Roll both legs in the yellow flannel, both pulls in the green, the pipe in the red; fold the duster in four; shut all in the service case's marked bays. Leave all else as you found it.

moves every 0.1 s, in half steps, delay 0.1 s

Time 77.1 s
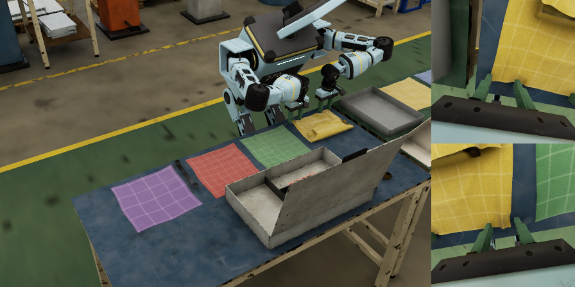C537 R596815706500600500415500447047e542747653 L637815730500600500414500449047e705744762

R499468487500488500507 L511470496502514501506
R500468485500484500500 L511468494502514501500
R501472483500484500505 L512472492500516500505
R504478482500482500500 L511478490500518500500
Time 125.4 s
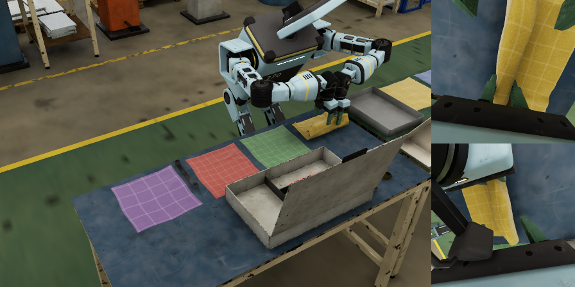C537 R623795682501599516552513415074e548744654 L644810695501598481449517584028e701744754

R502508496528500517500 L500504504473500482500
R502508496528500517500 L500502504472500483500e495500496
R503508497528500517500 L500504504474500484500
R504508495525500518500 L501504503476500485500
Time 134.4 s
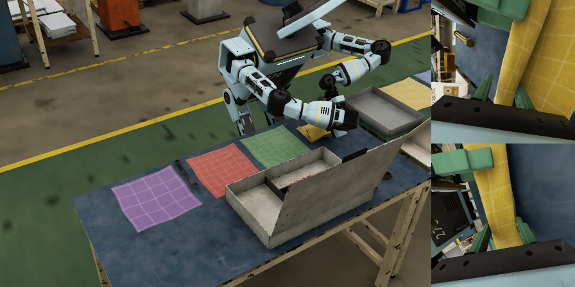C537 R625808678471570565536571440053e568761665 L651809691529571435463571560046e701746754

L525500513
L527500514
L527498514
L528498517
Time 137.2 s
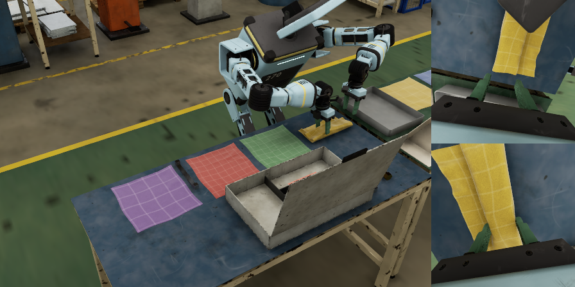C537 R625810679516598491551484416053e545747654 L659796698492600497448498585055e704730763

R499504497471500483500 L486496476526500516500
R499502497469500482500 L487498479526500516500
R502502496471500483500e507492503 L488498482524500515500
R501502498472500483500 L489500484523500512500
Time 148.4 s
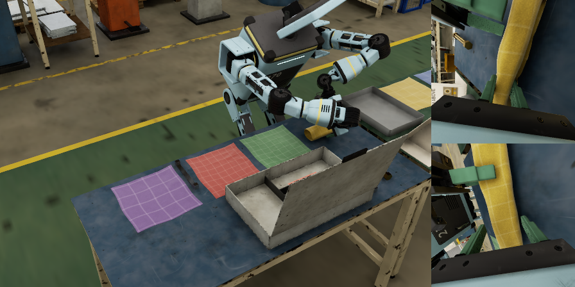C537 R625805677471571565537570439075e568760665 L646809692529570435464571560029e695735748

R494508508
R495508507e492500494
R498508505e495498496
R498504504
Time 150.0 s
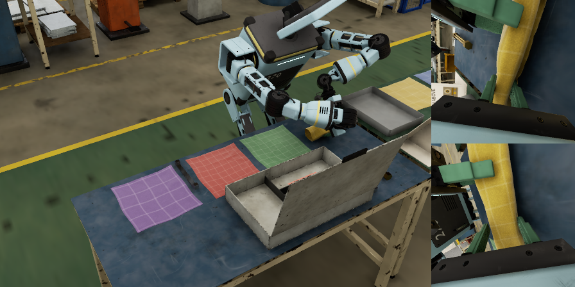C537 R624808680471571564537570439059e565761663 L646809692529570435464571560029e695735748

R500502500
hold
R500504500
R500504500500500500490
R500502500500500500490
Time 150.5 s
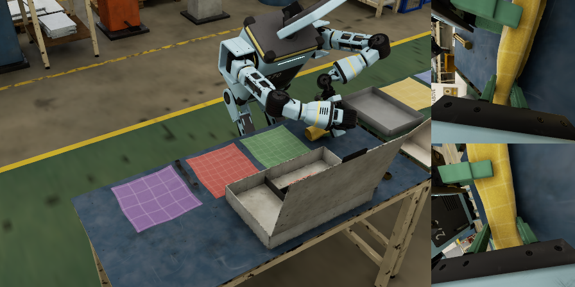C537 R624808680471570565536571440054e566761663 L646809692529570435464571561029e695735748

R499504502500498500490
hold
R499504502501498498500 L502502496499500497500
hold
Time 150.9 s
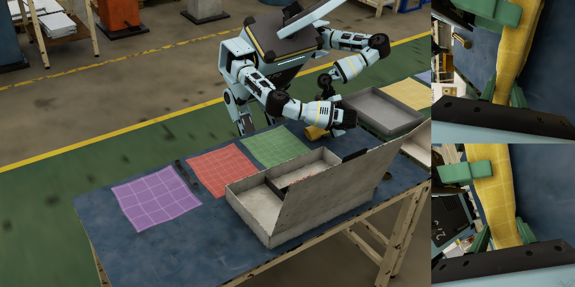C537 R624808680471570565536571439054e566761663 L646809692528571436463570561029e695735748

hold
hold
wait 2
L503502497499500497510
L503500497499500497515
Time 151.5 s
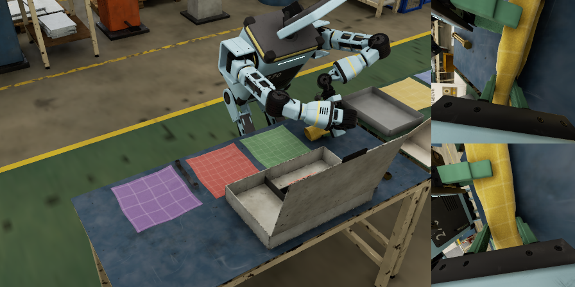C537 R624807680471570565536571440054e566761663 L646809692529571436463570561038e695735748

L503496497
R500514500498500499494 L504492502
L502490505
L500490509
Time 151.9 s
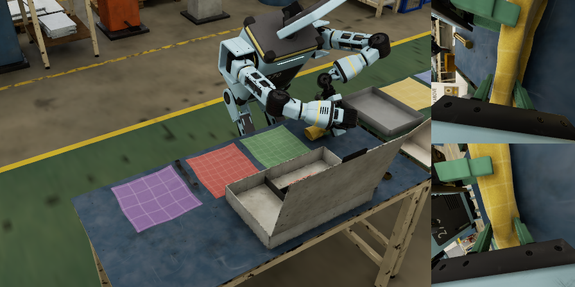C537 R624806680470569566536572441045e566761664 L647808693529570435464571561044e696734749

L499488513502500501500e498482504
L497484516503500503503e502480510
L498480519503500503500
L499478522504500502500
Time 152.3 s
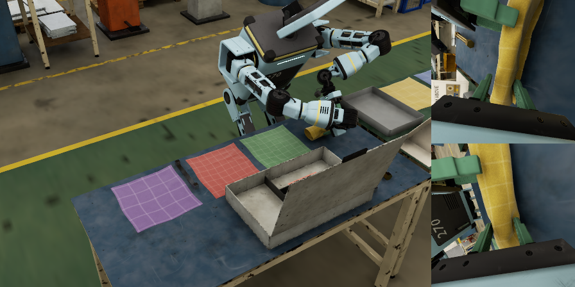C537 R624806680470569566536572441045e566761664 L646805696528572436463569562047e696731751

L500478515504498502500
R499516502496500498500 L501482512505498502500
R499518502492500494500 L508484506507498503500
R498518504484500491500 L510486502507498505500
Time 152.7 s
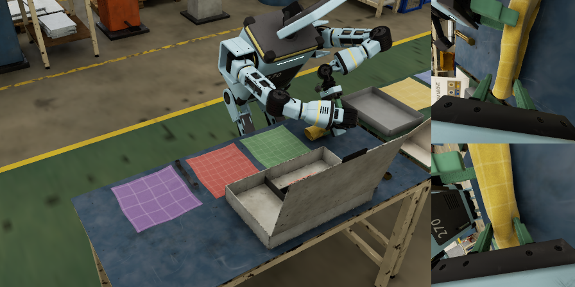C537 R624806680470570565537571440045e566761664 L646800699527574439461567564047e697728753

R496520505479502488500 L512488497508494508500
R496522505476502485500 L518488495509490509500
R496524505475500482500 L518488493510488511500
R496526505472500483500 L518488493512486512500
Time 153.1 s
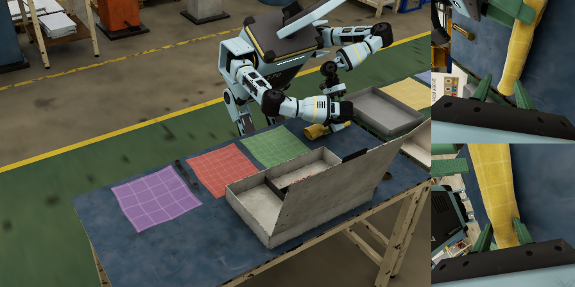C537 R623806681477580555542559431045e561759660 L649797699526579445454560565047e699725758

R498528504471502483500e462484483 L522490490514484513500
R497530503470500480500 L523490488514484513500
R497532503470500480500 L523490488514484513500
R497532503471502483500 L521490487512482512500
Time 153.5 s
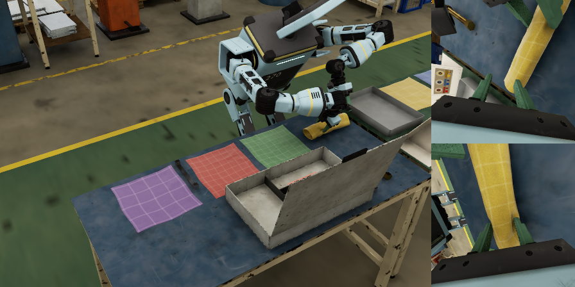C537 R622807683489593535549536421046e552754656 L654794697523588458439547564047e701723762

R497534501471502483500 L519492487512484512500
R498536499472500483500 L518494488510486511500
R496536498476500485505 L516496489509486510500
R496536498479500488500 L513496490508488508500e499494502
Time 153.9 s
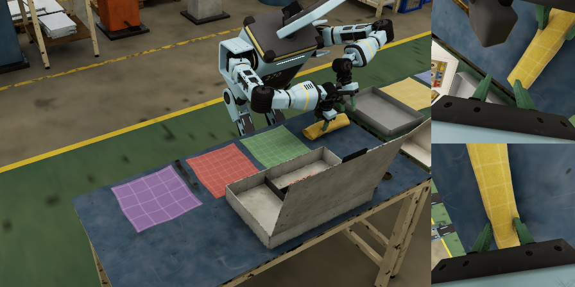C537 R622808684500598518552515416046e548751655 L657793696520592466430538560047e702723763

R496536498483500490500 L510498491507492505500e497490501
R496536498486500492500 L507500494505496504500e499496502
Re498506499 L504502495
R497532497499502502500
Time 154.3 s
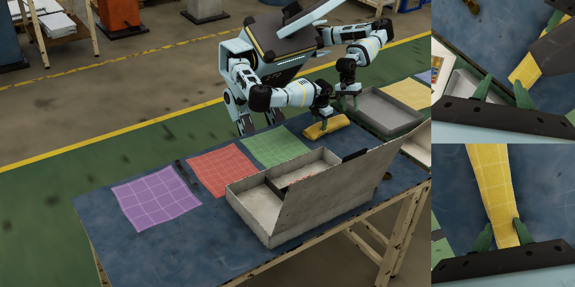C537 R622809684509600504552498415046e546749654 L659792695518594471425532558047e701722763

hold
R497532497
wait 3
L502504495
hold
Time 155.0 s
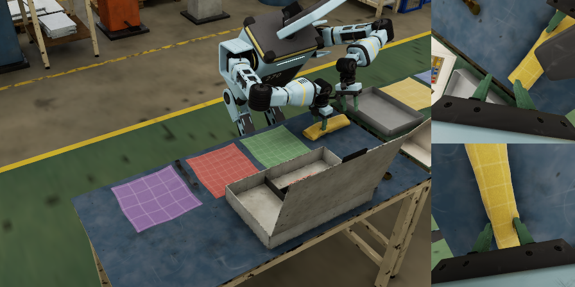C537 R622809684509600503552497415045e546748654 L659792695518594471425532558047e701722763

hold
hold
R499526497505500504509 L504500495500498500500
R499520497505500504510 L507498494499494502500
R498510499503500503505 L510496491498490504500
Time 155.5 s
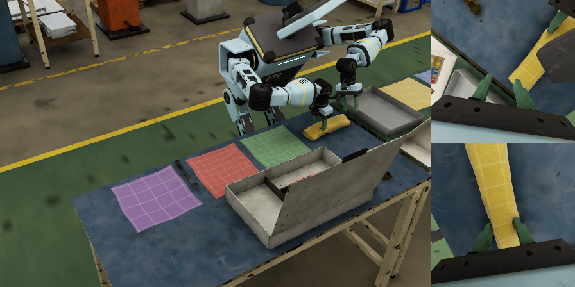C537 R622808684509600503552498415045e546748654 L659792694518594471424532556047e701722763

R498498499504500502514 L515494491498486505500
R498488499504500502500 L517492490498482505500
R496478498502500501523 L517490490496480505500
R495470498 L517488490495478507500
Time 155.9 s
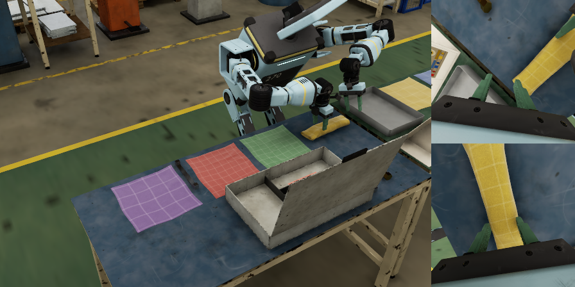C537 R621806684508600504552500415066e545747654 L663790692518594471416530546047e702723764

R491468496 L520488489495478507500
R484470493 L520490489495478507500
R474476489500500500496 L517490490497478507500
R466478487 L515490491498482505500
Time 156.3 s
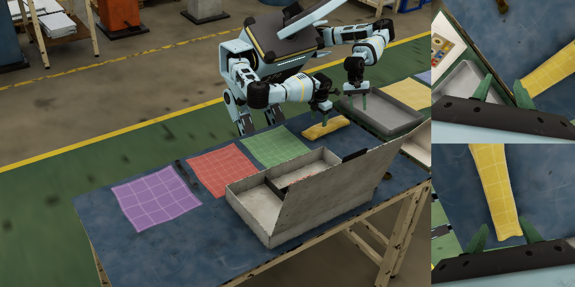C537 R618799682508600504552499415065e541744653 L667787690518594471408527529047e703723766

R461478485502500501494e459484495 L514494493498486505500
R465482489 L511496496497488503500
R475490491 L506498496497492501500
R486500496499500502500
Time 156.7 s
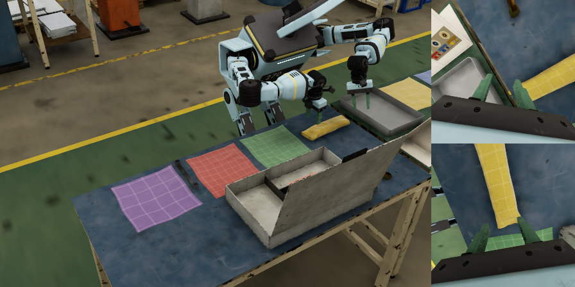C537 R611795680508600505552500415059e534742652 L669786689518594471405525521047e703722766

R496498498 L501498498
hold
hold
hold
hold
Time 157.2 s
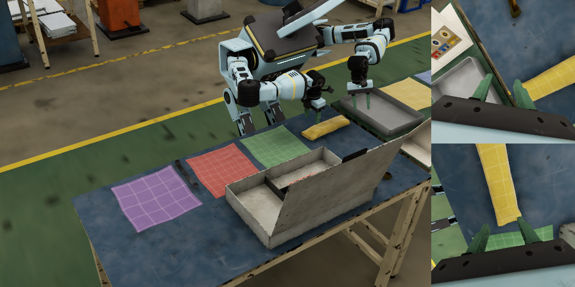C537 R610795680507600505552500415059e533741652 L670786689518594470405525520047e703722766

L499500502
L498498504
hold
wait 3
B500496500
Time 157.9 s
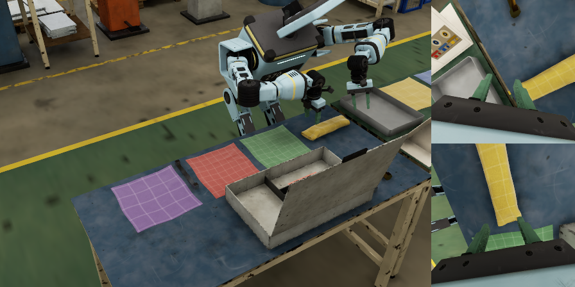C537 R610795680507600505552500415059e533741652 L669786689518594470405525521047e703722767

B501491500
B501487500
B501483500
B501478500
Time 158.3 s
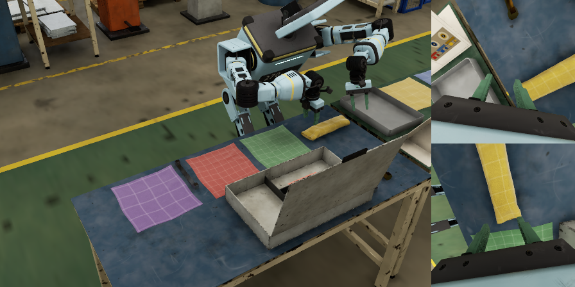C537 R607795677507600505552500415059e529741649 L666786687518594470405525521047e699722763

B502475500
B502472499
B502469499
B503467500
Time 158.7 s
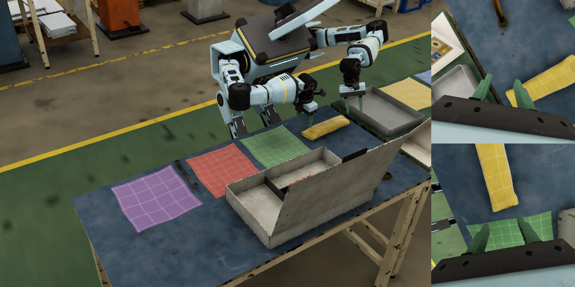C537 R597795671507600505552500415059e519741642 L656786680518594470405525521047e689722756

B503465500
B503463500
B502463500
B502463499
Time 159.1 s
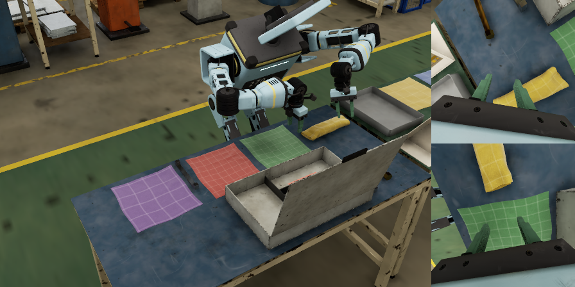C537 R586795663507600505552500415059e509741635 L645786672518594470405525521047e679722749

B503463499
B503464500
B502466500
B502469500
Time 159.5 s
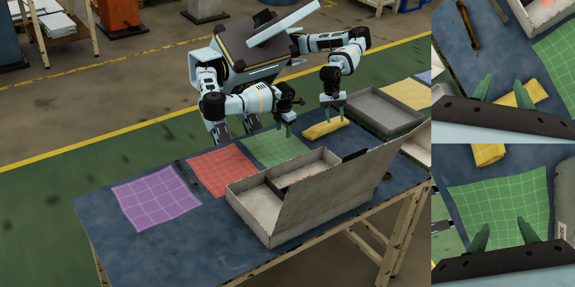C537 R571795652507600505552500414059e493741623 L630786661518594471405525521047e663722737

B502471500
B502473500
B502477499
B502481499
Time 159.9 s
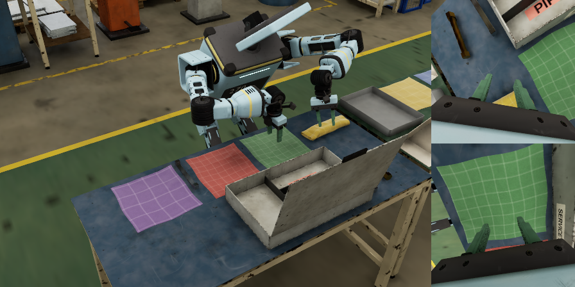C537 R561795645507600505552500414059e483741616 L620786654518594470405525521047e653722730

B501485500
R502500501 B500489500
B500494500
hold
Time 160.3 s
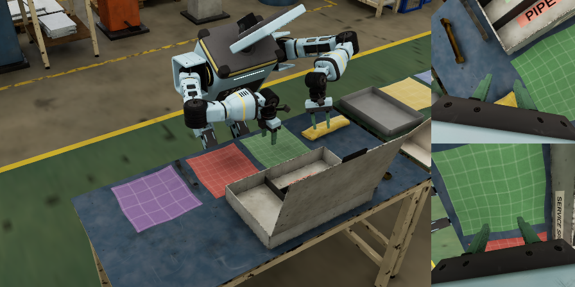C537 R556795641507600505552500414059e479741614 L615786650518594470405525521047e649722727

hold
hold
hold
hold
